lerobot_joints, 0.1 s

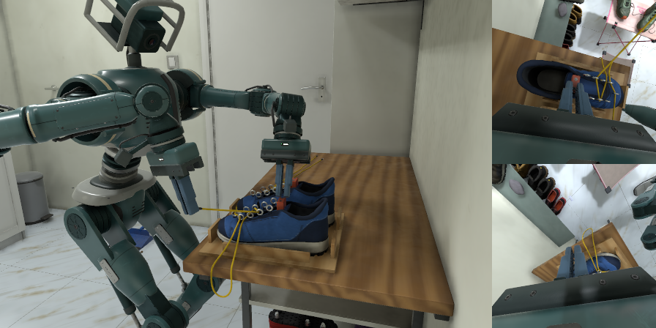R joints 88 81 -79 116 -91 84 147, 422 -362 167, 25 7 -97, -90 38 -20, 4. L joints 86 -2 -83 59 -86 67 -24, 537 -149 139, 7 -48 -88, -99 -12 -1, 8. Torso joints 306. Base. Camera 795 -931 435, -39 88 -27, 92 40 -3
{"right_j1.pos": 88.0, "right_j2.pos": 81.1, "right_j3.pos": -78.9, "right_j4.pos": 116.1, "right_j5.pos": -91.2, "right_j6.pos": 84.2, "right_j7.pos": 147.1, "right_grip.pos": 4, "left_j1.pos": 85.9, "left_j2.pos": -1.7, "left_j3.pos": -82.8, "left_j4.pos": 59.3, "left_j5.pos": -86.4, "left_j6.pos": 67.5, "left_j7.pos": -24.3, "left_grip.pos": 7, "t1.pos": 306.5, "forward.pos": 0.0, "left.pos": 0.0, "turn_left.pos": 0.0}

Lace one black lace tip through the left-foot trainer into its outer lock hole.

{"right_j1.pos": 88.9, "right_j2.pos": 86.1, "right_j3.pos": -77.1, "right_j4.pos": 114.5, "right_j5.pos": -90.3, "right_j6.pos": 88.8, "right_j7.pos": 140.8, "right_grip.pos": 0, "left_j1.pos": 85.5, "left_j2.pos": -2.1, "left_j3.pos": -83.2, "left_j4.pos": 58.9, "left_j5.pos": -86.7, "left_j6.pos": 67.0, "left_j7.pos": -24.3, "left_grip.pos": 8, "t1.pos": 306.1, "forward.pos": 0.0, "left.pos": 0.0, "turn_left.pos": 0.0}
